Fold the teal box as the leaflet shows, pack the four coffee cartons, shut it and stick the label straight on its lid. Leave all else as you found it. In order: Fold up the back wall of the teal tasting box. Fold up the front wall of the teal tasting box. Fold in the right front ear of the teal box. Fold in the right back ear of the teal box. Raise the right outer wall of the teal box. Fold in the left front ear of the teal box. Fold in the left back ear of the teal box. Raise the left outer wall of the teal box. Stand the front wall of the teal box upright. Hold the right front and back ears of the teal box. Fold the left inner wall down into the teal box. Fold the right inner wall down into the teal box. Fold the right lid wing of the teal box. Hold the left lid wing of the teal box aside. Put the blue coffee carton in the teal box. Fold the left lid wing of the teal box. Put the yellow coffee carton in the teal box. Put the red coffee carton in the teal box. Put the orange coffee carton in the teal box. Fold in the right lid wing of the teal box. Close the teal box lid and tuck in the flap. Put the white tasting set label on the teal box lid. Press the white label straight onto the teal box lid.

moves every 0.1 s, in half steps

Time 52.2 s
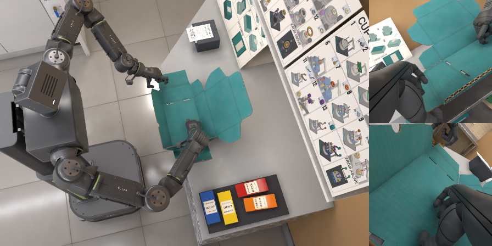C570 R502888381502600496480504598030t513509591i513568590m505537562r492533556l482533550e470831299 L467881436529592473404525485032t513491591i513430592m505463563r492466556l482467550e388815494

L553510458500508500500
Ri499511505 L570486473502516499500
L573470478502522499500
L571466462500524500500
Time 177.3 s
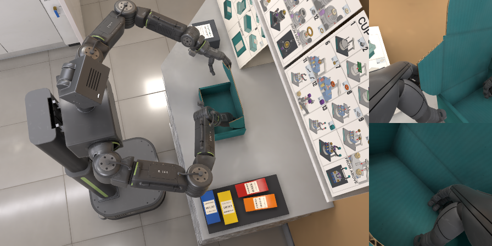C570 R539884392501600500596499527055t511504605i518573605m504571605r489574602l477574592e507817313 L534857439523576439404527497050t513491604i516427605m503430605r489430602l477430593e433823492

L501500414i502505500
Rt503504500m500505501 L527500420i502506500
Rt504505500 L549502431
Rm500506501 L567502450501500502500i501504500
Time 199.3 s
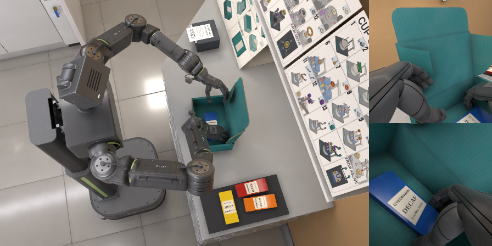C570 R528884378500600500599500513067t512500604i517578605m504580604r489580603l477580590e508798312 L528856407517576438404526505048t513491605i517430605m504431605r490430602l477428592e440834483

Rt500502500i500500501 L412466513520514497500
Rt500501501m500499501 L425466513527510502500m500499500
L438474521530500507500m500501499
Ri500500499 L450490530532486513500
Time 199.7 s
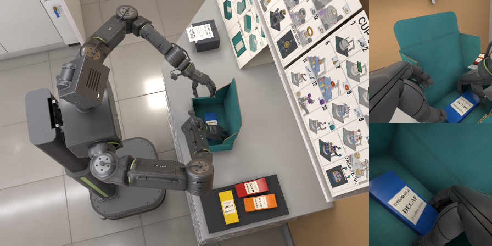C570 R528884378501600500599499513066t512500605i517578606m503580605r489580603l477580590e508798312 L515851411515584448404525513049t513491605i517430605m504429605r490430602l477428592e433828489

Rt501502500 L456504535530476517500m500501500
Rt501506500i500498499m500498500 L467516530523470520500
Ri500498500 L480524520515466524500
Rt501505501i500499501 L494532505505464526500
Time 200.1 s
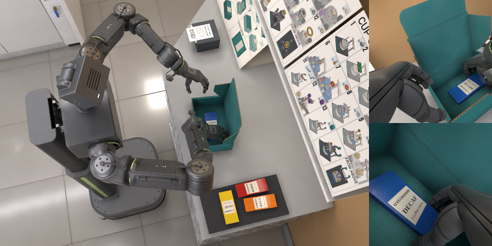C570 R528884378500600500599500513066t512500604i517577605m503580604r489580603l477580590e508798312 L509854416512592463401513500049t513491605i517430605m504430605r490430602l477428592e432827490

Rt501503501i500500501m500498501 L501534494498464527500
Rt501502500i500501500m500499501 L504526492496474518500
Rt501501500
hold
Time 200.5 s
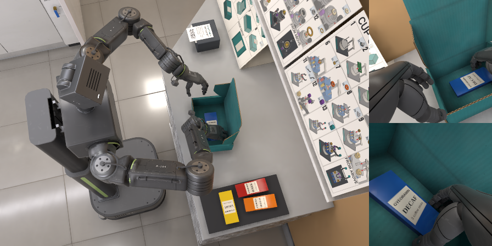C570 R528884378501600500599499513066t512500605i517577606m503580605r489580603l477580590e508798312 L509858416507593463401501483049t513491605i517430605m504430605r490430602l477428592e436830487

Rt501501500 L499500498501500502500
Rt501500500i500501500
hold
Ri500501500 L503500500499502498500
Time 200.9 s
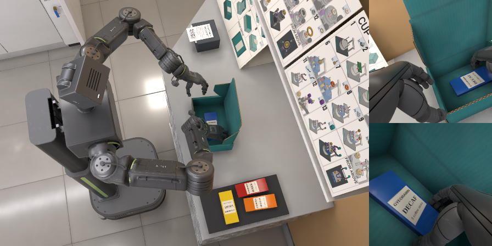C570 R528884378501600500599499513066t512500604i517578605m503580605r489580603l477580590e508798312 L509858416506593463401500483049t513491605i517430605m504430605r490430602l477428592e437830487

L511500512491510492500
L522498523481518482500
L528498534476526475500
L530496537474528472500e451482524
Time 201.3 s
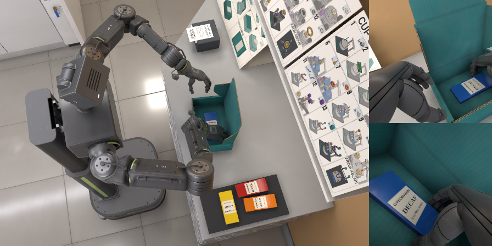C570 R528884378501600500599499513067t512500604i517579605m504580605r489580603l477580590e508798312 L513858419510588453401509494049t513491605i517430605m504430605r490430602l477428592e431829490

L532496539473528470500e460482520
L535496534474526472500e476482515
L542494513478518477500e506494501
L548492484485510484500
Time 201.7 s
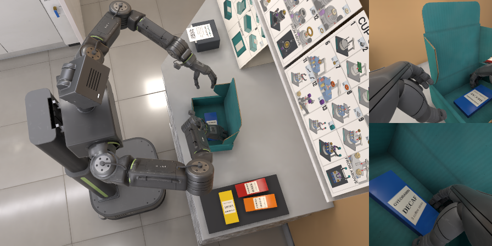C570 R528884378501600500599499513067t512500604i517579605m503580605r489580603l477580590e508798312 L519857423515578439403524506049t513491605i517430605m504430605r490430602l477428592e427826493

L545494449
L541496427498502497500
L545498424
L557500430
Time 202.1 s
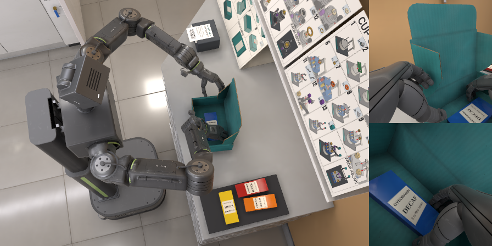C570 R528884378501600500599499513067t512500604i517579605m503580605r489580603l477580590e508798312 L526857414516576437404526507048t513491605i517432605m504430605r490430602l477428592e436831487

L567500450
L566500465m500499500
L548500481
L518500491r499499500
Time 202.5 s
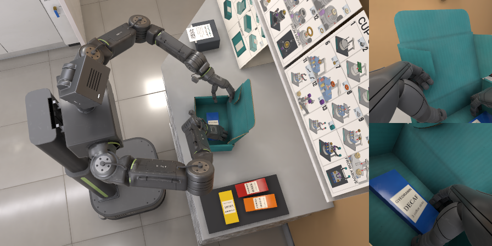C570 R528884378501600500599499513066t514502605i517579605m502581605r489580603l477580590e508798312 L537857407516576437404526507048t513491605i517430605m504432605r490431602l477428592e447833480

L471498504m500497500
Rt498498500 L428496514502502499500r499498500
L405482516509508498500m500496500r500499500
L401466514519514498500
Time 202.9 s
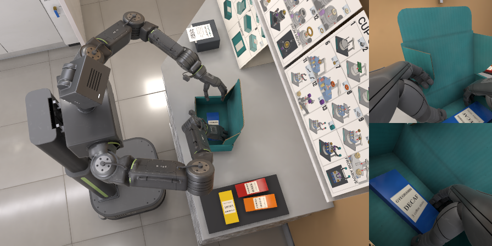C570 R528884378500600500599500513065t515502605i517579605m502581605r489580603l477580590e508798312 L526855409516578439404527510049t513491605i517431605m504429605r489429602l477428592e440833484

L414464515527510502500m500500501
L427474519532502506500m500501500
L442490529532488513500m500502500e478464524
L452504536530476517500
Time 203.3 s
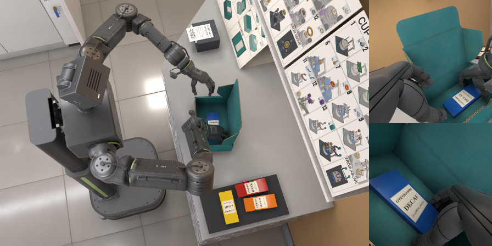C570 R528884378500600500599500513065t515502605i517579605m502581605r489580603l477580590e508798312 L514851413513588454403520513049t513491605i517430605m504430605r489429602l477428592e434827490

L466516531523468520500
L477524520514466522500
L488532504506464525500
L495534494499464526500
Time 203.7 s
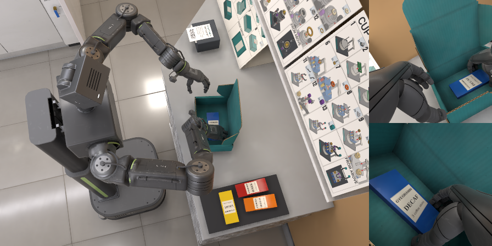C570 R528884378500600500599500513065t515502605i517579605m502581605r489580603l477580590e508798312 L510856417509593464400507493049t513491605i517430605m504430605r489429602l477428592e434826490

L498524491497474520500
hold
hold
hold
L499500498
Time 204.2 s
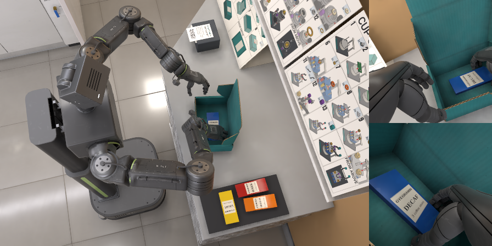C570 R528884378500600500599500513065t515502605i517579605m502581605r489580603l477580590e508798312 L510858416506593463401500485049t513491605i517430605m504430605r489429602l477428592e437828488

hold
hold
L498500501
hold
hold
L499500498
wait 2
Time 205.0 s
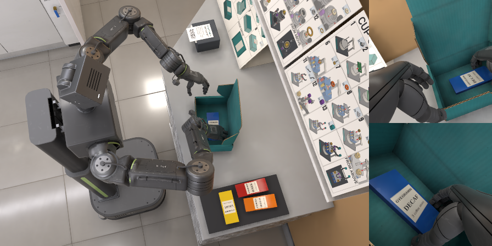C570 R528884378500600500599500513065t515502605i517579605m502581605r489580603l477580590e508798312 L510858416506593463401500485049t513491605i517430605m504430605r489429602l477428592e437828488

L484496539504506492500t500506500i500494500m500494500r500494500l500495499
R496506498 L468492581508510487500t500509500i500491500m500491500r500491500l500492498
R496468501500502500500r501500499 L457490612511512482500i500492500
R492424503500504500500e494450489 L453488620512514479500
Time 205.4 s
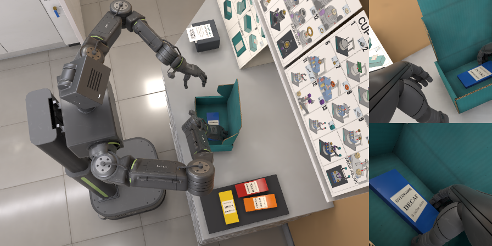C570 R528883378500600500599500513066t514501605i517579605m503580605r489580602l477580590e508797311 L506858428510594466401507489064t513499605i517422605m504422605r489422602l477421590e425824494

R478392501500506500500r500499500e490432487 L453488620512514479500
R457388492500508500500e486426485 L451486619512514479500
R434404479500510500500e483426488 L451488619512514479500
R427420462500510500500e474410489 L457490612511512482500
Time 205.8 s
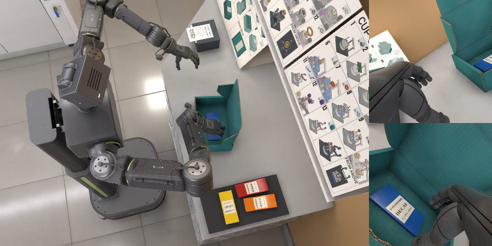C570 R523867377500600500600499509066t513500605i517579605m503579605r489579602l477580590e506785308 L499856446518594471402519498067t513500605i517421605m504421605r489421602l477421590e402810499

R446448428e469428456 L470492580508508487500
R472474396498500501500e462458409 L486496541
R493492370498494501500e451490367
R504500365500490503500e437522345
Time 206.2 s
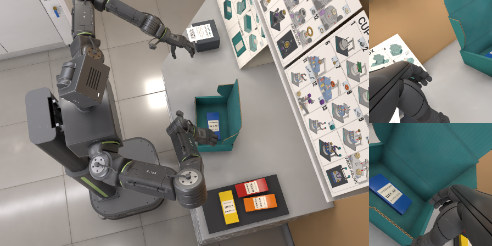C570 R515859365501600501600499506066t513500605i517579605m503579605r489579602l477580590e500776295 L494855460524593473404526503067t513500605i517421605m504421605r489421602l477421590e394804499

R522514376500486503500e430560343
R545528394498482501500e428588357
R567544405497478500500e429596381
R575546414499478498500e435582413
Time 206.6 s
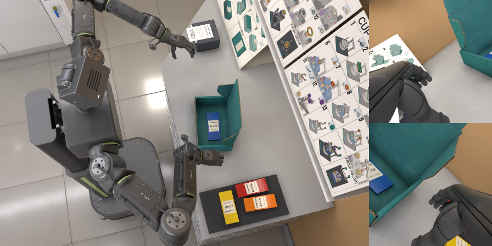C570 R522862342499600501598500518066t513500605i517579605m503579605r489579602l477580590e488788269 L495855459524593474403526503067t513500605i517421605m504421605r489421602l477421590e394804499

R556534438e455552446
R529518466e479528478
R507504490499498498500
hold
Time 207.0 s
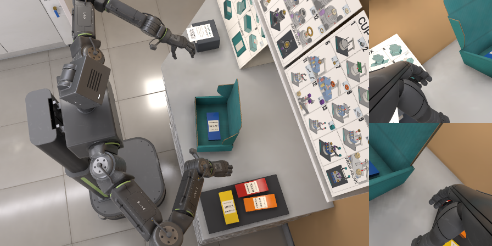C570 R529867334500600500597500524066t513500605i517579605m503579605r489579602l477580590e482795262 L495855459524593474403526503067t513500605i517421605m504421605r489421602l477421590e394804499

hold
hold
hold
B500496500
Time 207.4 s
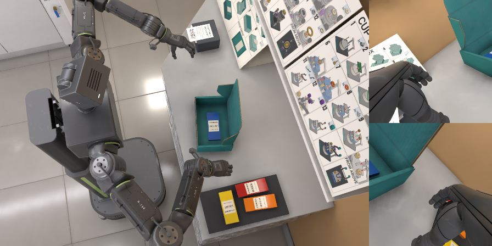C570 R529867335500600500597500524066t513500605i517579605m503579605r489579602l477580590e482795262 L495855459524593474403526503067t513500605i517421605m504421605r489421602l477421590e394804499

B502485499
B503470498
B505456496
B505448495
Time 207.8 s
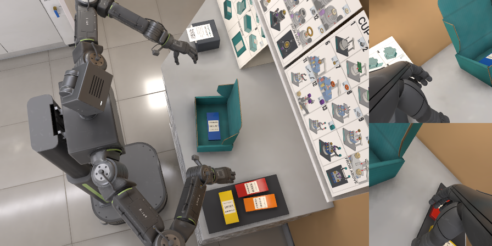C570 R532866327500600499597500524066t513500605i517579605m503579605r489579602l477580590e485795251 L498855452524593473403526504067t513500605i517421605m504421605r489421602l477421590e399804488

B505447496
B505452496
B504463497
B502479498
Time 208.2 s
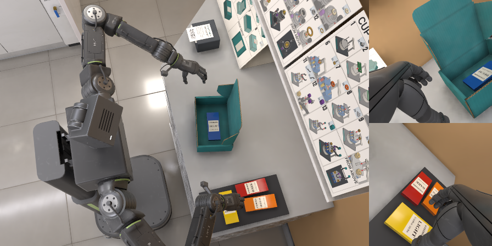C570 R539867303500600500597500522066t513500605i517579605m503579605r489579602l477580590e491795231 L507854428523594474403526505067t513500605i517421605m504421605r489421602l477421590e407804469

R496496511
hold
hold
hold
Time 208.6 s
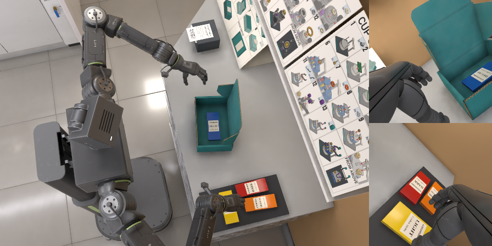C570 R540867302500600499597500522066t513500605i517579605m503579605r489579602l477580590e491795230 L507855427524593473404526505067t513500605i517421605m504421605r489421602l477421590e407804468

hold
hold
hold
hold
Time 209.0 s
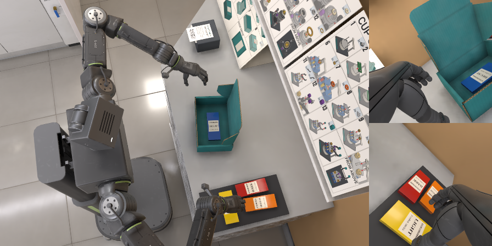C570 R540867301500600500597500522066t513500605i517579605m503579605r489579602l477580590e491795230 L508855426523593473403526505067t513500605i517421605m504421605r489421602l477421590e408804468

R498534501500502500500t500501500i500499500m500499500r500499500l499500500e509522506
R500568500500504500500t500504500i500498500e516544508
R502586499t500501500i500499500e518554514 Le504502502
R499578498m500499500l500501500
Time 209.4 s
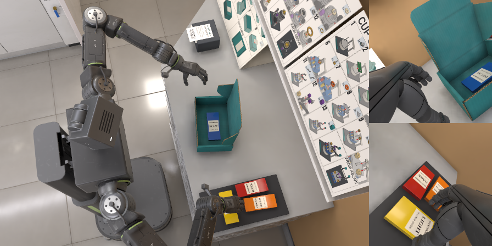C570 R540876301500600500598500521063t513502605i517578605m503579605r489578602l477578591e493801231 L508855426523593473403526505067t513500605i517421605m504421605r489421602l477421590e408804468

R499552498
hold
hold
hold
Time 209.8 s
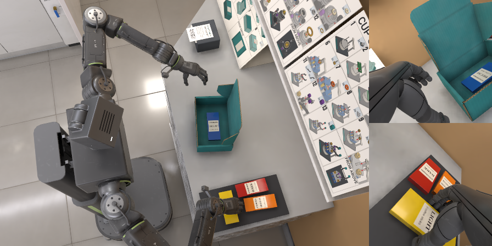C570 R540883301500600500598500521064t513501605i517578605m503578605r489578602l477579590e494804232 L508855426523593473404526505067t513500605i517421605m504421605r489421602l477421590e407804468

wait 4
R499500498
hold
hold
Rt500505500i500495500m500495500r500495500l500496501
Rt500510500i500489500m500489500r500489500l500491502
Rt500511500i500489500m500488500r500489500
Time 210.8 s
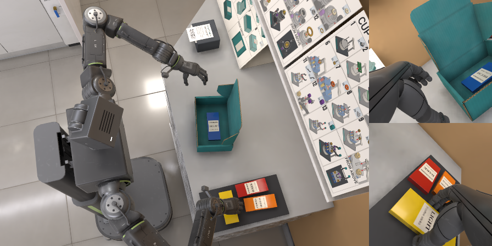C570 R541883301500600500598500521055t513506605i517573606m503574605r489573602l477575591e494804232 L508855426523593473403526505067t513500605i517421605m504421605r489421602l477421590e408804468

Rt500501500i501500500m500499500r500495500
Rt500506500i500499500m500502500r500499500l500498500
Rt500513499i500497500m500501500
Rt500515499i500494500m500498500r500498499
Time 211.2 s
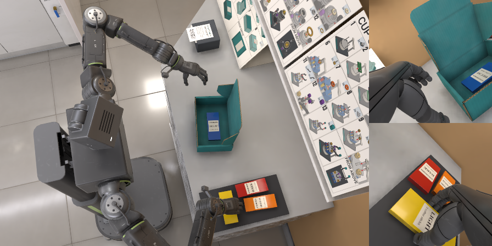C570 R541883301500600500598500521051t514508605i517571606m503571605r489570603l477570592e494804232 L508855426523593473404526505067t513500605i517421605m504421605r489421602l477421590e408804468

Ri500493500m500497500
Rt500514498i500490499m500494499l500497500
hold
R499480498r501497500
R499444498
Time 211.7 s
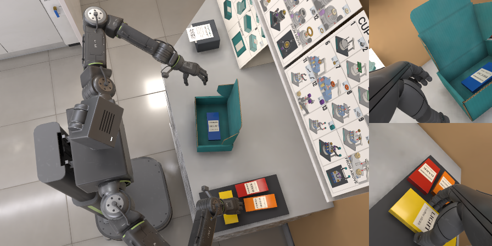C570 R541881301500600500598500521049t514508604i518570605m503570605r489570602l477567592e494804232 L508855426523593473403526505067t513500605i517421605m504421605r489421602l477421590e408804468

R486418515500502500500
R466416545500504500500
R447426572500506500500e538472537
R439436588500506500500e556468558
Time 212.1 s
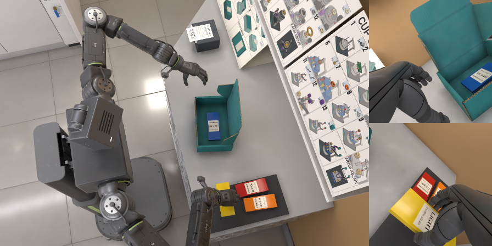C570 R535867309500600500598500518049t514508604i518570605m503570605r490570602l477567592e495800233 L508855426523593473403526505067t513500605i517421605m504421605r489421602l477421590e408804468

R434446599500508500500e570468580
R432460606500508500500e580458607
R430472610500508500500e583438638
R430482610500508500500e574424662
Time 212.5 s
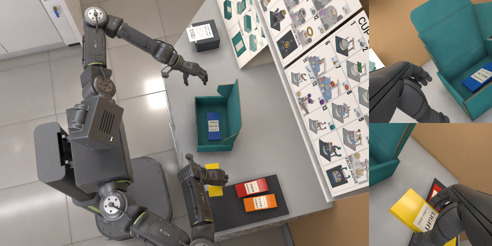C570 R524861327500600500599500513049t514508604i518570605m503570605r490570602l477567592e508792250 L508855426523593473403526505067t513500605i517421605m504421605r489421602l477421590e408804468

R434488612500508500500t499516499i500492500r500497500e557418677
R439490613498508501500e534418686
R456492618498506501500e510420684
R478494621501506502500e488430674
